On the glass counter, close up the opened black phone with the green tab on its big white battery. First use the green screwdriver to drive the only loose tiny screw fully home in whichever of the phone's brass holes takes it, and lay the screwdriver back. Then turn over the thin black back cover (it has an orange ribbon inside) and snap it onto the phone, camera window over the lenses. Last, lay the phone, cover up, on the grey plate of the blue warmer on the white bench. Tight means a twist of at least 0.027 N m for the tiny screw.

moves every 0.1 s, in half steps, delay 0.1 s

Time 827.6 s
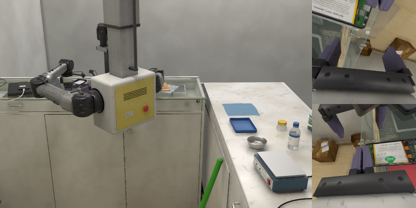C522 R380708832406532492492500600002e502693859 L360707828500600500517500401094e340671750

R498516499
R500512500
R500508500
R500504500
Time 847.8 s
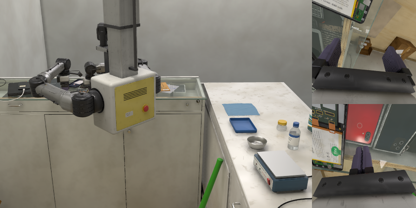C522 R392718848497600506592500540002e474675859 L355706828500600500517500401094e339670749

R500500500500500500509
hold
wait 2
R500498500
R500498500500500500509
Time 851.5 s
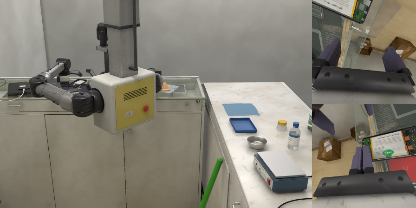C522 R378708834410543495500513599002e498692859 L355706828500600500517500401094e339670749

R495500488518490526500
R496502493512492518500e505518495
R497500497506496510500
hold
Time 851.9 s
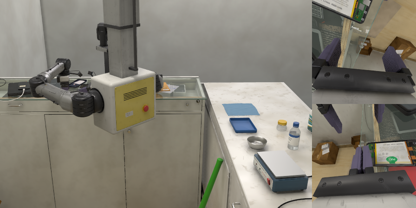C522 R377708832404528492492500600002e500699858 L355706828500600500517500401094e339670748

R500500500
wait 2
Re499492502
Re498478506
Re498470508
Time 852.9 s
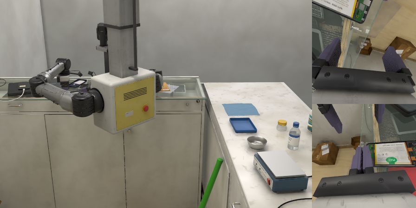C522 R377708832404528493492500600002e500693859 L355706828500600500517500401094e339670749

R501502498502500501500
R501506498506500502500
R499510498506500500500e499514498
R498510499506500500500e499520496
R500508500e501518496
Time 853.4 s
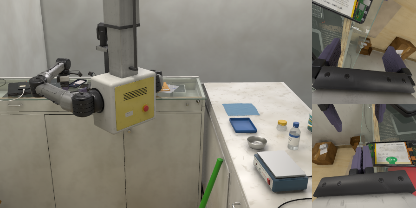C522 R377709831404528493492497600002e500695859 L355706828500600500517500401094e339670749

R502506501e503518495
R500506500e503516497
R500504500e501512496
Re501508498
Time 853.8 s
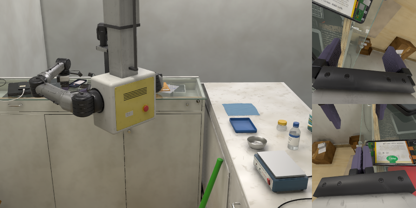C522 R377711831404528494492495600002e500699858 L355706828500600500517500401094e339670749

hold
hold
hold
hold
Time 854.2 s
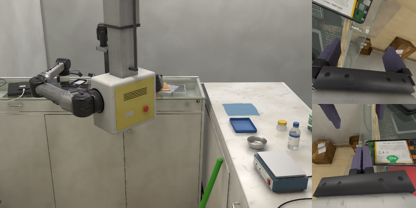C522 R377711831404528494492496600002e500699857 L355706828500600500517500401094e339670749

hold
hold
hold
R499502502
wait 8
Re501510496
R501500498
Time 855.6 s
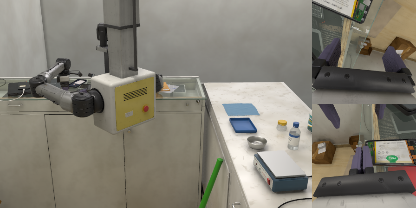C522 R377711832404528494492496600002e500700857 L355706828500600500517500401094e339670749

hold
Re501510498
hold
hold
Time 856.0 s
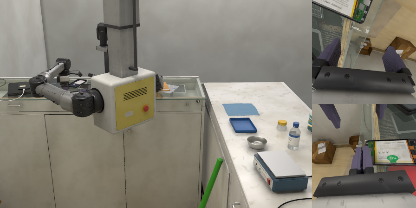C522 R377711831404528494492496600002e500702857 L355706828500600500517500401094e339670748

R500502500
R500498500
hold
hold
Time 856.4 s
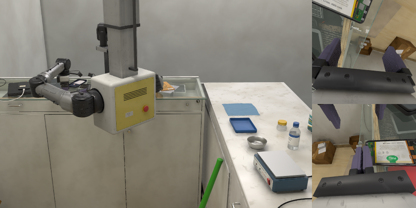C522 R377711831404528494492496600002e500702857 L355706828500600500517500401094e339670749

hold
hold
Re499488504
Re498472508
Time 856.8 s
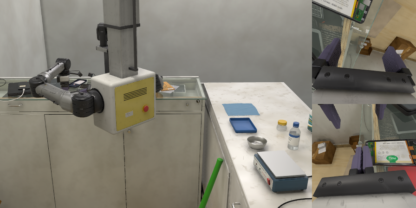C522 R377711831404528494492496600002e500702857 L355706828500600500517500401094e339670749

Re497464510
Re495462509
L500502500
hold
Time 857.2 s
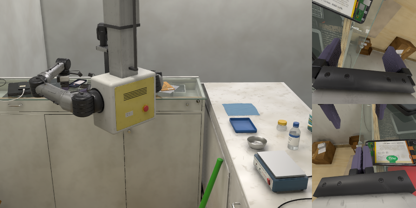C522 R377711832404528494492495600002e500694859 L355706828500600500517500401094e339670749

Re499494502
hold
hold
hold
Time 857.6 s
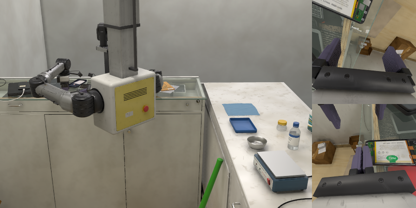C522 R377711832404528494492496600002e499694859 L355706828500600500517500401094e339670749

R501500498500492500500
R501498498500486500500
R500498500500484500500e501476504
R500498500500486500500
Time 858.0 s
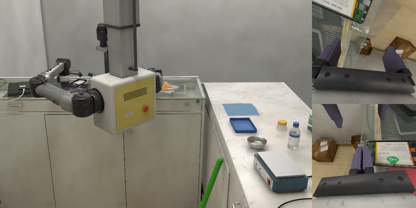C522 R377711831405528488486495599002e500691859 L355706828500600500517500401094e339670749

R500500500500490500500
R500502500
Re502510499
hold
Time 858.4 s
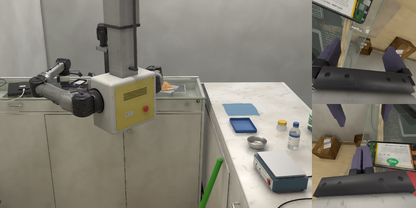C522 R377711831406528482480495598002e500688860 L355706828500600500517500401094e339670749

R500502500
hold
R500502500
hold
hold
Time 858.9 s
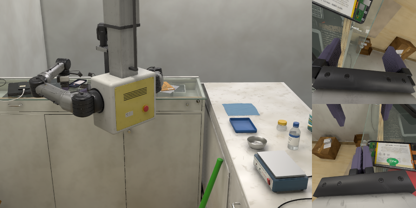C522 R377711831406528482480495598002e500689860 L355706828500600500517500401094e339670749

hold
hold
hold
hold
hold
hold
R500502500
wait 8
R500502500500500500500
hold
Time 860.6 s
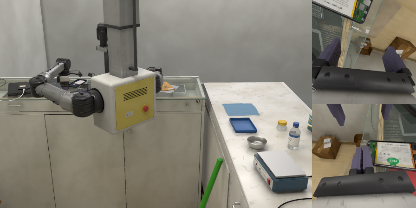C522 R377711831406529482480496598002e500689860 L355706828500600500517500401094e339670749

R500502500501500498500
hold
hold
R500502500500500500497
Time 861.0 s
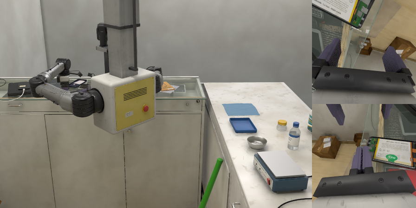C522 R377712831406530482480496598001e499688860 L355706828500600500517500401094e339670749

hold
hold
hold
hold
R500500500
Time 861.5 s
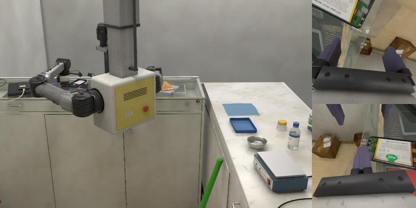C522 R377712831406530483480496598000e499688860 L355706828500600500517500401094e339670749

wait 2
R500496500500500500521 L493486494
R502492501501500498500 L487472486500498500500
R504486501502500494500 L482450476503490497500
R506486502502500486500 L483436472504478493460
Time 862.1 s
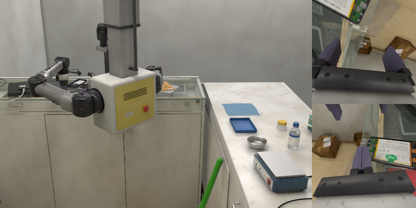C522 R378710831407532483480496598008e499685860 L353700825501600501519501402094e337668746

R507486504502502476500 L492428475508460488460
R509488505503502468500 L505430481509444484460
R511490507504502462500 L515432483510432478500e483478472
R512490508507502460500e473400493 L519434484509428473460e483480472
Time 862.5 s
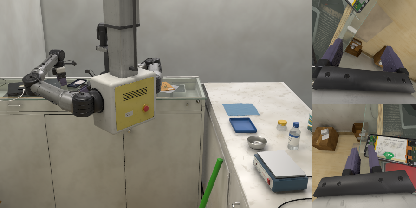C522 R379708832414548484481498598021e497673861 L353688821509599507548502412081e334664741

R514492508507502458500 L519434484508426471460e483482471
R515492512509500459500 L518434486505426468460e485486471
R521492529517490461500 L520432487501426465500e487484472
R527490547526476464500 L520432487500428463500
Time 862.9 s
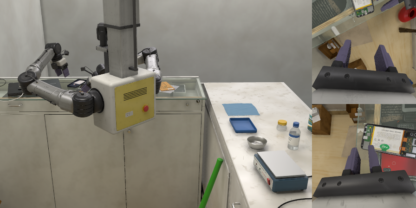C522 R383706836433574488479496598021e491653859 L357672818524595522588488454045e330660734

R536490568536460468500 L520434487498432462500
R540492581543446472500 L518438486496436462500
R545492595543434472500 L518438486493438459500
R547492602541428472500 L518434486491436456500
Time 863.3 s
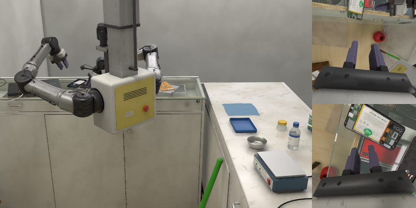C522 R390704849452587491450481584021e493651859 L361660815534588532594466494028e328657730

R550492605537424471500 L518432486488436453500e493476473
R550492605535422470500 L518432486486440451500
R550490605530420467500e478490496 L516440486487448455500
R548492604524420465500 L513450489490458462500
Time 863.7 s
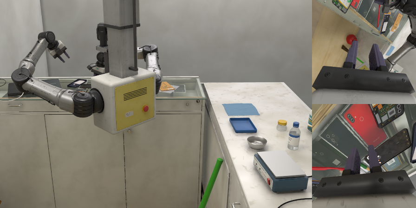C522 R402702873480598495407483533021e491651859 L365645812547577544567437539028e326652724

R541492592519428470500 L510468494492472475500
R534494573513442476500 L503484497495486486500
R522496547509464484500 L502494499
R512500524505482491500
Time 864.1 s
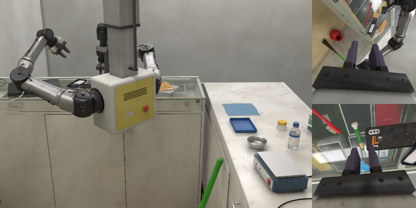C522 R410700888498600499400498491021e486651858 L366640811550573547553431550028e326651723

R502502509 L500500500500500500500
hold
hold
hold
R502514509500500500497
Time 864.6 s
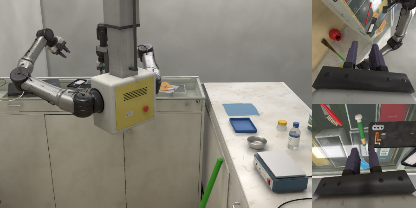C522 R410700889500600500401500488021e486651858 L366640811550573547553431550028e326651723

R501530519
R499546527
R499550527
R501548521
